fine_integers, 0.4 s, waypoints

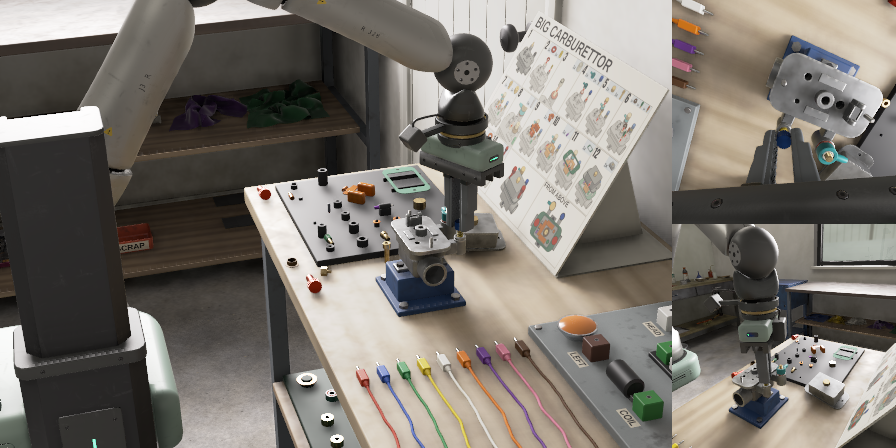R 13 -525 971, 0 0 -100, 89 46 0, 13. Camera -1285 -23 1649, 87 -22 -44, -26 -96 -3
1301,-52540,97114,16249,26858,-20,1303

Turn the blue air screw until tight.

1320,-52466,97122,12826,28651,-32,2803
